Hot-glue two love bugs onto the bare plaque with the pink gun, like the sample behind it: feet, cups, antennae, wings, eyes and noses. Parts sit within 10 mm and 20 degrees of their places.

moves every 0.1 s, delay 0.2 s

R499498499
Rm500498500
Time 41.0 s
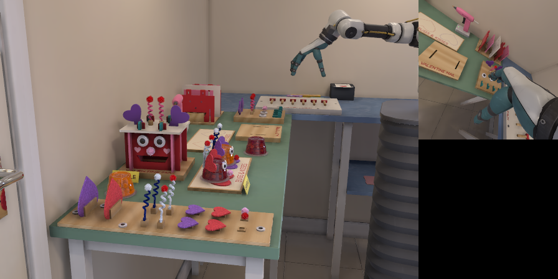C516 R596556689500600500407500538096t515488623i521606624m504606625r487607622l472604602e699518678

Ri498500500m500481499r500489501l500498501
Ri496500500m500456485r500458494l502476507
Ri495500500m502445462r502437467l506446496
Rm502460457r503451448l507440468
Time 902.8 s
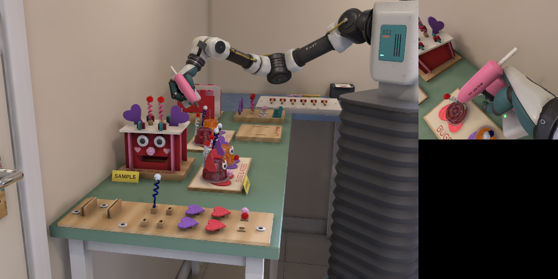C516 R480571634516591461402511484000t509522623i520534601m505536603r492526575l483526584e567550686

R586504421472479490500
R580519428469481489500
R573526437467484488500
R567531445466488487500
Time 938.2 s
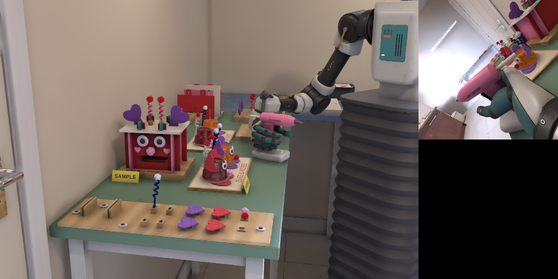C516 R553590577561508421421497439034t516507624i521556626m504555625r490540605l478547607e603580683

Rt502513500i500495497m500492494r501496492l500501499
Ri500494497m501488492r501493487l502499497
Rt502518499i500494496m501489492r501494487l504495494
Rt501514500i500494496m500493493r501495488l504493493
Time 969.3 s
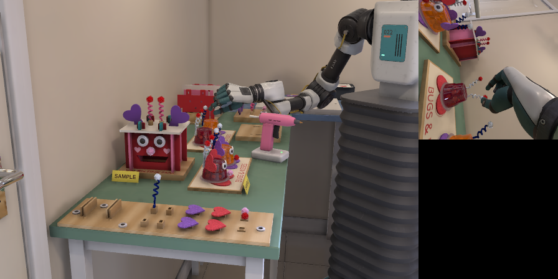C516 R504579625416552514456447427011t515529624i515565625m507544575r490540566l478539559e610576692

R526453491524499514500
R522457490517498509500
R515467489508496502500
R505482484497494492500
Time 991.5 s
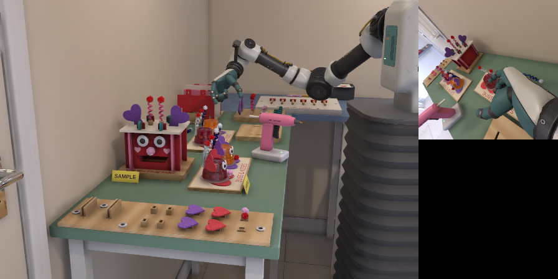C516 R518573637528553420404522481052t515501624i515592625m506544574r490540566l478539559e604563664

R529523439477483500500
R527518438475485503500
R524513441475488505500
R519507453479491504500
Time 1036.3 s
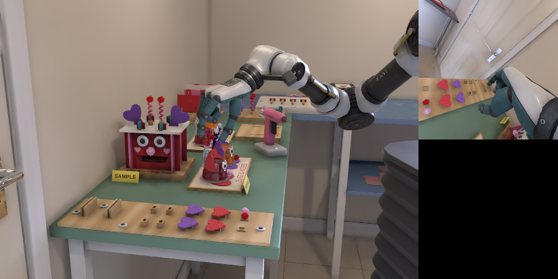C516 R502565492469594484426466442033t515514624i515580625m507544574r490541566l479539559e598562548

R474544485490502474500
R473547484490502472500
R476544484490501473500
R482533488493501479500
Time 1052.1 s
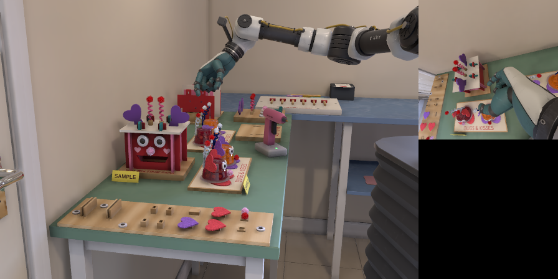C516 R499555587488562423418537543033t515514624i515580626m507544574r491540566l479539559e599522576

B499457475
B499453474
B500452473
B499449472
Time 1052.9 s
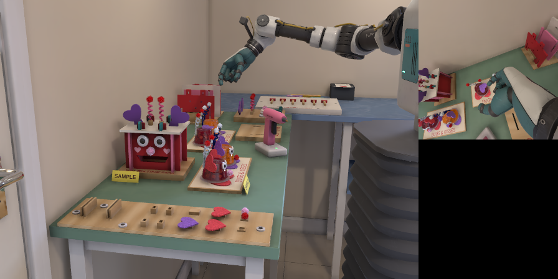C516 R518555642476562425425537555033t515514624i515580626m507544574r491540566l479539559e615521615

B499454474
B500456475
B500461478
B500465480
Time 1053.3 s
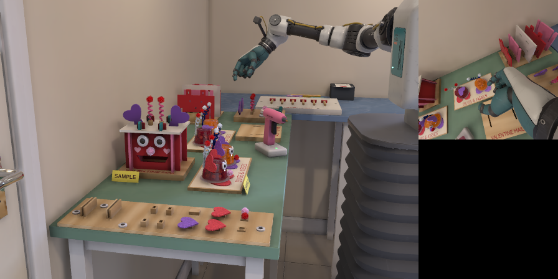C516 R533555672470562428430537561033t515514624i515580626m507544574r491540566l479539559e629521640

B500469483
B500474485
B500479488
B500485491
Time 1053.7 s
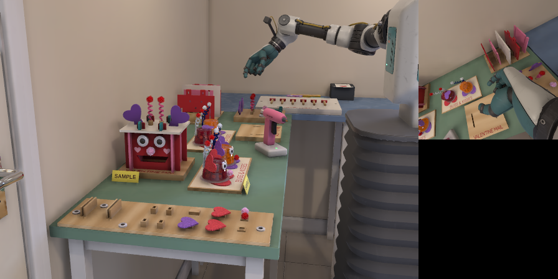C516 R543555690466562429433537564033t515514624i515580626m507544574r491540566l479539559e637521653

B500490495
hold
hold
hold
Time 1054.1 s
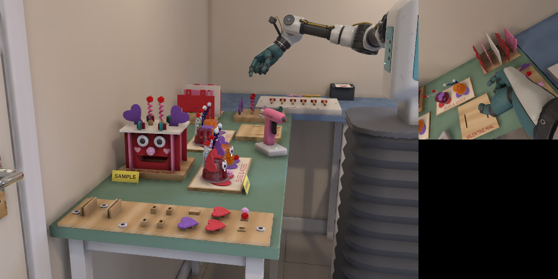C516 R547555696465562430434537566033t515514624i515580626m507544574r491540566l479539559e640521657

hold
hold
R501500499
R497504500496502503500
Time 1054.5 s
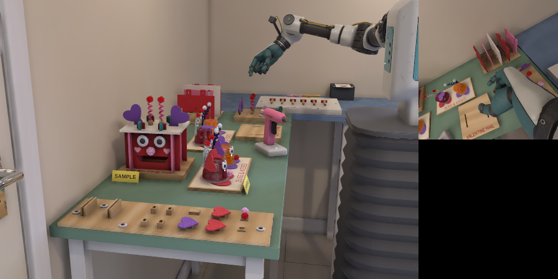C516 R547555695465562430434537566033t515514624i515580626m507544574r491540566l479539559e640521657

R492509501492504506500
R488514501489506508500
R486515500488506508500
R487513499489506507500
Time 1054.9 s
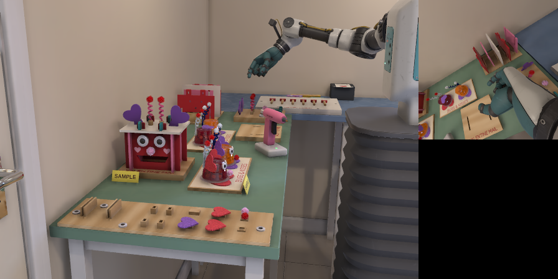C516 R545557696460556427435538565033t515514624i515580626m507544574r491540566l479539559e639525657

R489510498491504506500
R493505497
hold
R501499498500501500500
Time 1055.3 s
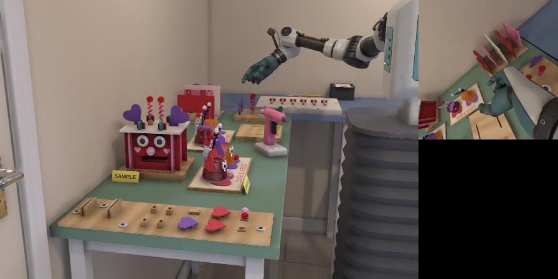C516 R540562696451542423435542564033t515514624i515580626m507544574r491540566l479539559e634532655

hold
hold
R501498498
R499502491500497501500
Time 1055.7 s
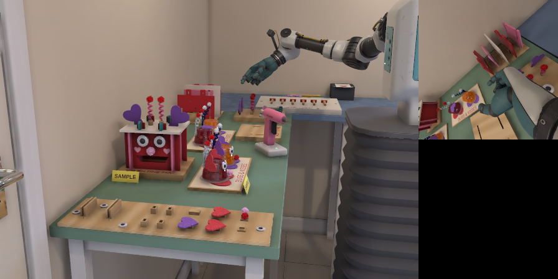C516 R539562696450541424436542564033t515514624i515580626m507544574r491540566l479539559e633533655

R495508479500493502500
R492516463500488505500
R491522450501484507500
R493526441500482509500
R495527438499482510500
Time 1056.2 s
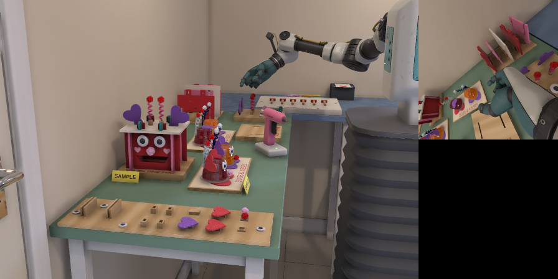C516 R538565690455540420430540559033t515514624i515580626m507544574r491540566l479539559e633535654

R498526436497482511500
R501524435497483511500
R505521434496484512500
R509519433495485513500
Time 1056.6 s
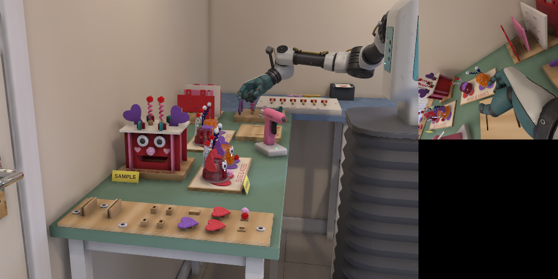C516 R536577664473533409412529537033t515514624i515580626m507544574r491540566l479539559e636544651

R512516434493487513500
R515514434492488513500
R517511435492490514500
R519507438492491514500
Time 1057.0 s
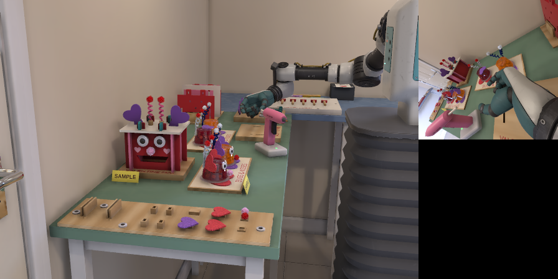C516 R539584642484524404404517520033t515514624i515580626m507544574r491540566l479539559e640549648

R518504447492494512500
R515501460493496509500
R510500476496498505500
hold
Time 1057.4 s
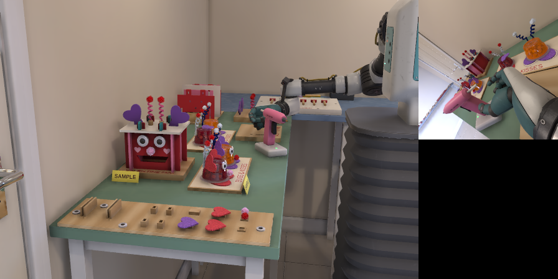C516 R546587618493511401400502507033t515514624i515580626m507544574r491540566l479539559e646556643

R501499497
R499498499
hold
hold
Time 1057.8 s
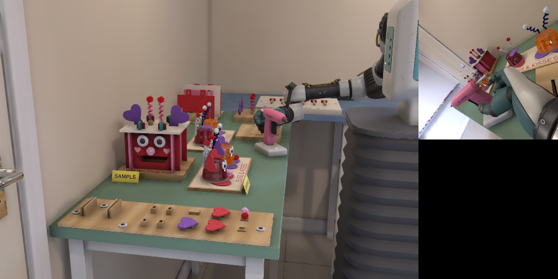C516 R549587612494507400400497506033t515514624i515580626m507544574r491540566l479539559e648557642

Rt500498500i500504500m499500504
Rt500490501i502512501m499501520r499498511l501498506
Rt500481500i504519500m498522541r498512540l501500526
Rt500478499i505518499m498555544r497546553l497523546
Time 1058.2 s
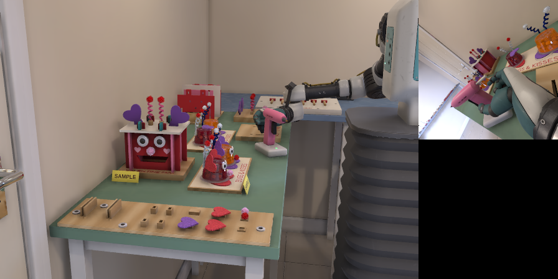C516 R549587612494508400400497506038t515511625i516585626m506543582r490539569l479538561e648557642

Rt500484498i504514498m499553528r498562539l491558538
Rm500537508l492557517
Rm500517499r500525500l496537497
Rm500508499r500512499l500516493
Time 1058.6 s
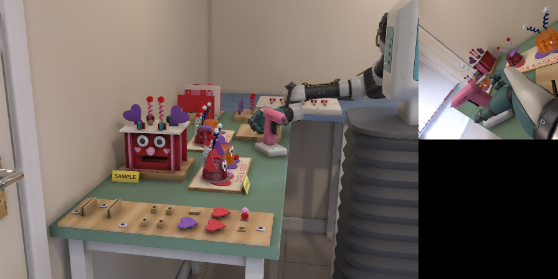C516 R549587612494508400400497506096t515489623i521604625m504595626r488589623l473577610e648557642

R500499497t500505502i500494501m500494500r500496499l501498501
R500502486500498500500t500509501i500488501m500488500r500490499l501495503
R500505473500497500500t500509501m500489500r500490499
R499505463t500505502i500502500m500501500r500499500l500501500
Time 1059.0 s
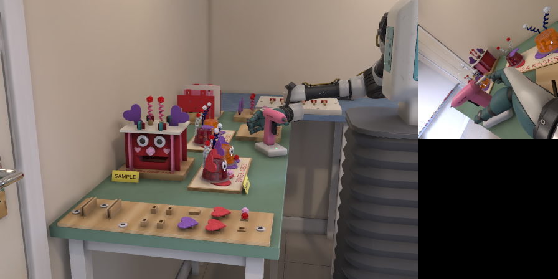C516 R549587612494508400400497506095t515490624i521600626m504601626r488600622l472598605e648557642

R499504460500498500500t500519502i500498501m500498500r500499500l500501500
R499502462t500499500i500499499r500498500l500499500
R499502467i500495499r500498500l500498501
R499501476t500493498
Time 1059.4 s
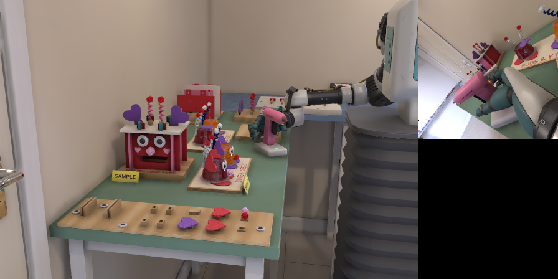C516 R549589599498507400400497502073t515506627i521593628m504595625r488594621l472596607e649563637

R500500483i500501499
Rt500502499
R500499496t500506501i500498500m500497500
Rt501521500i500489500m500493499l500499500
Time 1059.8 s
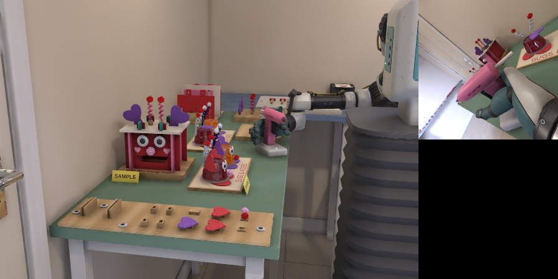C516 R549590590498507400400497502078t515499625i521592626m504593625r488593621l472594608e651568632

Rt501531498i500483500m500491499
Rt500494499i500504499m500503500l500501500
hold
hold
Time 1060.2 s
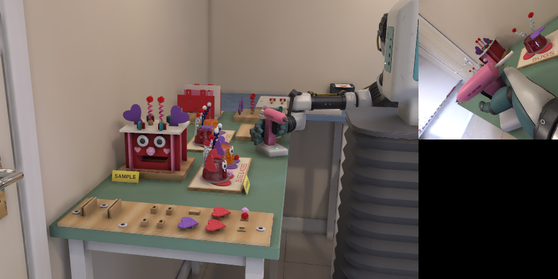C516 R549590590498507400400497502045t516523624i521580626m504585624r488593621l472593608e651568632

R499499500
R498500500i500501500
hold
R499499499
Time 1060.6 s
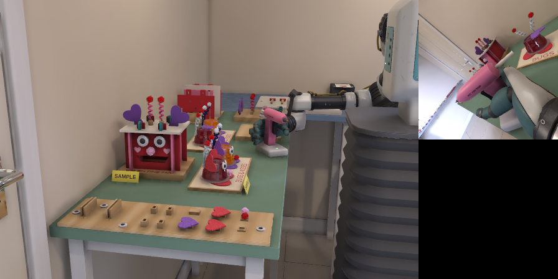C516 R549590590498507400400497502076t515502625i521592625m504592625r488593621l472594607e651568632

hold
hold
Rt501506500i500485500m500486500r500485500l498496501
Ri501486501m499489502r498485501l497484504
Ri503492502m498492503r498482499l497483504
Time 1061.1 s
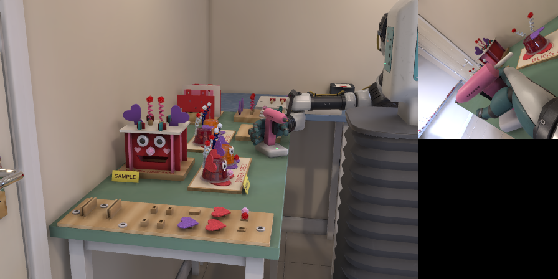C516 R548590590498507400400497502072t515502625i521589625m504589625r488589622l472593608e651569632

Rt500501500i502492502m499492503r499483497l499483502
Ri500492501m500490501r501483496l502484500
Ri499491501m501488500r502484495l503485499
Ri499490500m501487499r502485493l505485498
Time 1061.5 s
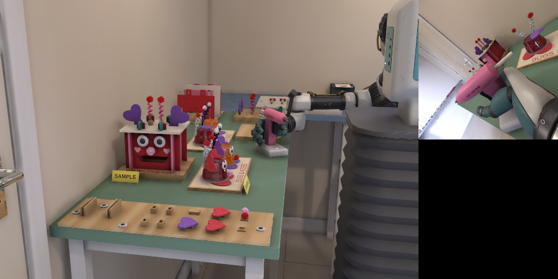C516 R548590590498507400400497502054t516507625i523575627m503575629r486565619l469570611e651569632

Ri499489499m501487498r502486492l505486497
Ri499487498m501487497r502486491l505486495
Ri499489498r502487490l505487494
Rr501488490l505488493
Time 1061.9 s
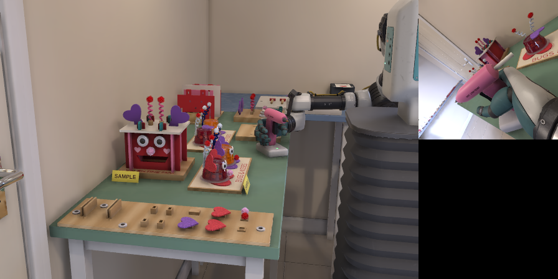C516 R548590590498507400400497502039t516506625i521561627m504559626r489546610l475551608e651569632

Rr501489489l505488492
Rr501491488l505489491
Rt502513500i500494497m500492494r501496492l502497496
Ri500493497m501487492r501493487l503495494
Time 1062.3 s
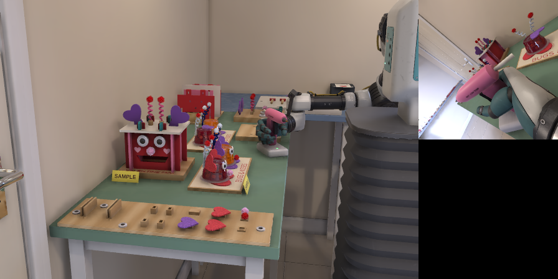C516 R548590590498507400400497502033t516506625i521555625m504555625r490533598l480538600e651569632

Rt502518499i500493497m501488492r501494487l505492490
Rt501515499i500495496m500492493r501495488l506492489
Rt500511500m499496494r500498491l507493489
Rt498504501i499497497m500497495r500500493l507494489
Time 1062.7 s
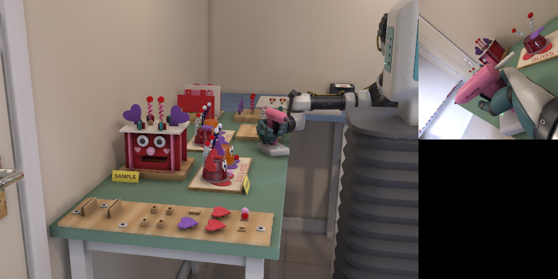C516 R548590590498507400400497502005t518523624i521546621m505541616r492525581l482529590e651569631

Rt497496501i499496496m500498495r499501495l506496490
Rt495488501i499496496m501498495r499502495
hold
Rt498495498i500497496m500499495r499502495
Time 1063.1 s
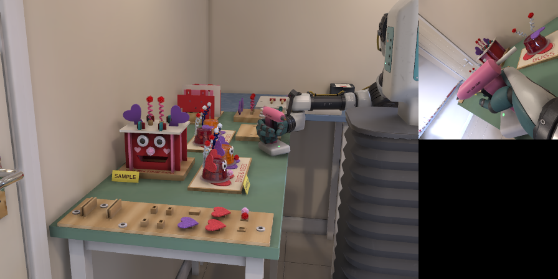C516 R548590590498507400400497502002t517523625i520541617m505538609r492525576l484525584e651569632

Rt500497498i500497496
Ri500497496
Rt501503499i500497495m500500499
Rt501505500
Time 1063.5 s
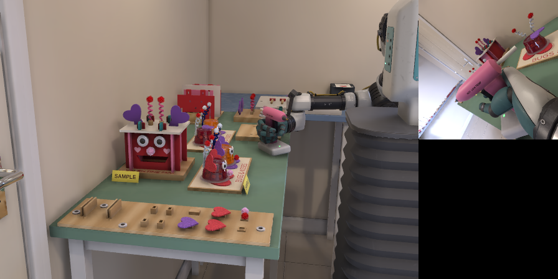C516 R548590590498507400400497502007t514515624i520538612m505537604r492525574l484525582e651569632

R500492499i500498495
R500480499
R497470501501499498500
R493470505502497493500
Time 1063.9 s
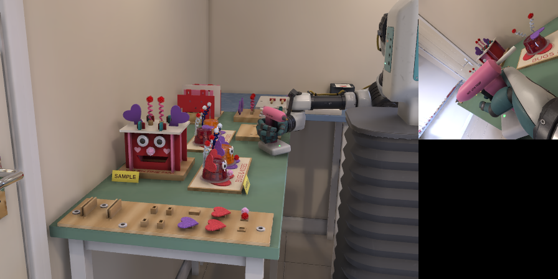C516 R548589590498507400400497502002t515519624i520534606m505537603r492525574l483524582e651568632

R485472515504498485500
R475475528508502476500
R468476541512509472500
R465477551515518473500
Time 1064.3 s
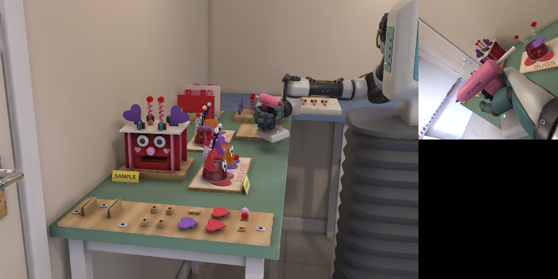C516 R545579594501510401400510500001t515519624i520534605m505537603r492525574l483524582e649561639

R468475555515524479500
R471472557515528484500
R476471557513530488500
R480473558512531490500
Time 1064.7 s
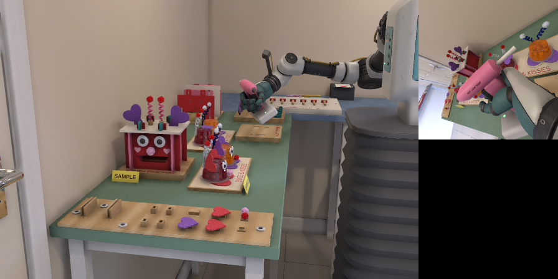C516 R532571614485530406411538526001t515519624i520534605m505537603r492525574l483524582e643550647

R486481561510531489500
R492492563508530487500
R499506565505529484500i500499498
R506520563503527481500
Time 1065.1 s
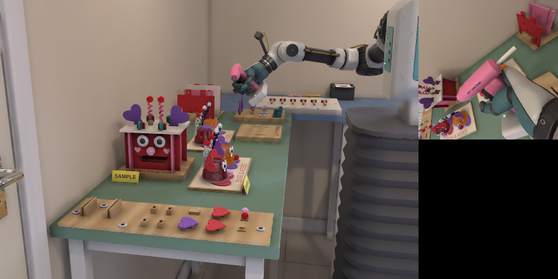C516 R524563638457547423435543563002t515519624i520534605m505537603r492525574l483524582e643540652

R512532559499525478500
R516541552496522475500
R515547544494518474500
R509552534492514473500
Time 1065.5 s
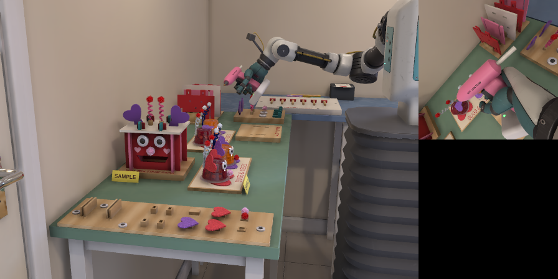C516 R525572662447561441472553580001t515519624i520533603m505537603r492525574l483524582e637546650

R497549521492509475500
R483538510495503479500
R472526502500499483500
R469513498504496487500
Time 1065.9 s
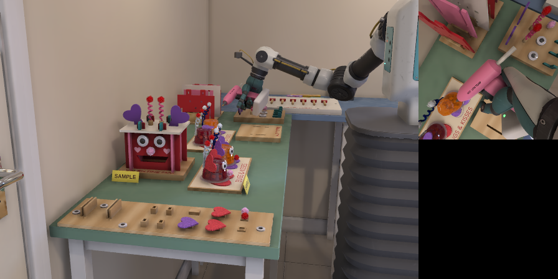C516 R526592676460571443506565576001t515519624i520533603m505537603r492525574l483524582e610559637

R471505494507494489500
R481498494506494493500
R491498494
hold
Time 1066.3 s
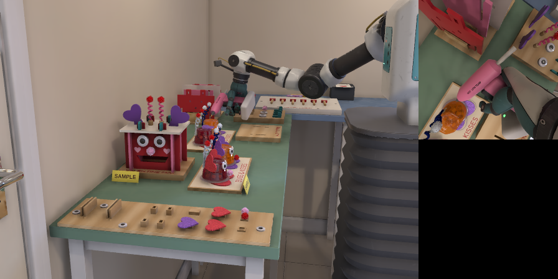C516 R517596676472579445511560580001t515519624i520533603m505537603r492525574l483524582e591555629

hold
hold
hold
hold
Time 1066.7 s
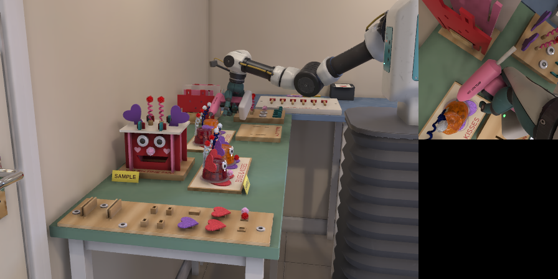C516 R516596676474580445510558581001t515519624i520533603m505537603r492525574l483524582e586553627

R502497497
hold
hold
hold
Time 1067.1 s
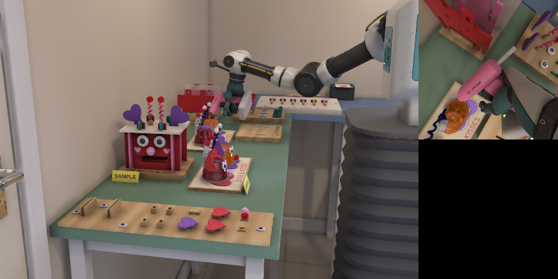C516 R516596675475580445510558581001t515519624i520533603m505537603r492525574l483524582e586553627

Ri500498495m500498493
hold
Ri500499495
Ri500499495
Ri499499495m501499498
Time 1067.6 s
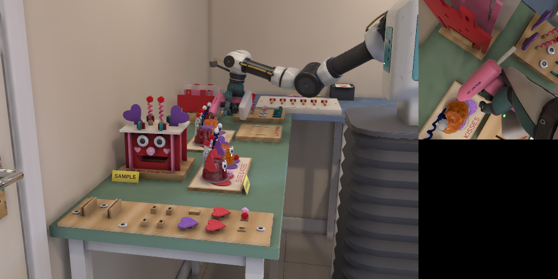C516 R516596675475580445510558581000t515519624i520532599m505535597r492525574l483524582e587553627

Ri499499494m501498498
Ri498498494m501498498
hold
hold
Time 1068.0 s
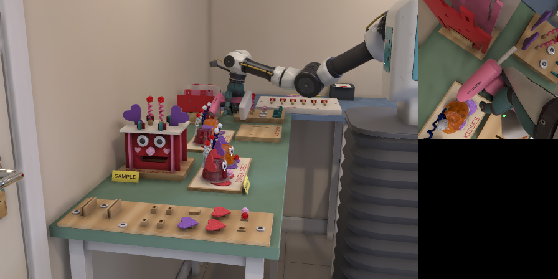C516 R516596675475580445510558581000t515519624i519532595m506534596r492525574l483524582e587553627

hold
Ri502499501m499501501
R502496499i502498501
Ri502498501m498501501
Ri501497498
Ri500498495
Ri499498494m501499499
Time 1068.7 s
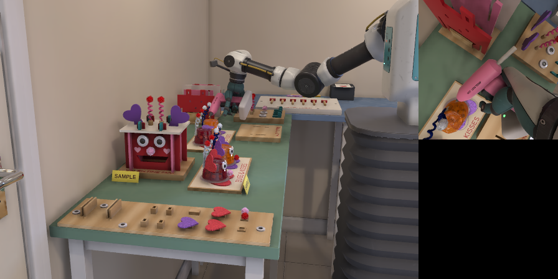C516 R516596675475580445510558581000t515519624i520531598m505535597r492525574l483524582e587553627

hold
Ri499501499
R501498498i498501499
R500502495i498501498
R499507491501500500500i499499497m501500499
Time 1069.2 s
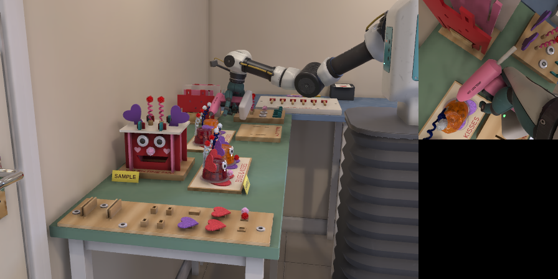C516 R516596675475580445510558581000t515519624i519532596m505534596r492525574l483524582e587553627

R499509489501500501500i500498496
R500507490i502496494m501499498
R502503492
R502500494
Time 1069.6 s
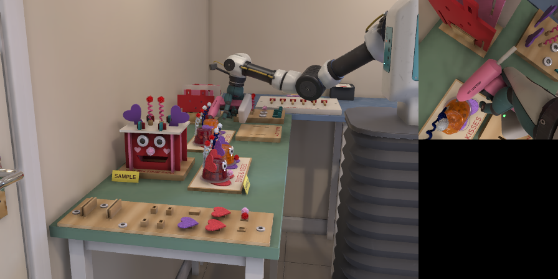C516 R515599673474580446510558581000t515519624i519532596m506535596r492525574l483524582e587556626

R502498496
hold
hold
hold
